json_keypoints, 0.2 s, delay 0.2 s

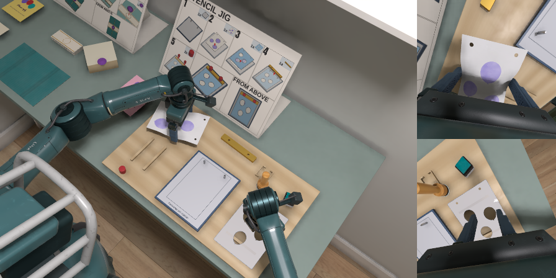R 433 -322 76, 19 -9 -98, -43 -90 0, 44. L 591 40 57, -1 0 -100, -99 -17 1, 104. Base. Camera 8 -358 1151, 46 24 -86, 52 -86 4
{"right": {"points": [410.4, -310.9, 193.1, 446.9, -293.1, 75.8, 419.6, -350.4, 75.8]}, "left": {"points": [592.1, 40.2, 176.9, 530.2, 29.7, 57.3, 652.4, 50.6, 56.5]}, "base": [0.0, 0.0, 0.000]}

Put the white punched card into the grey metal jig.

{"right": {"points": [410.1, -311.0, 193.1, 446.9, -293.0, 75.9, 419.5, -350.4, 75.7]}, "left": {"points": [586.7, 33.4, 176.8, 537.6, -4.6, 57.2, 633.4, 72.5, 56.5]}, "base": [-0.2, -0.1, 0.000]}
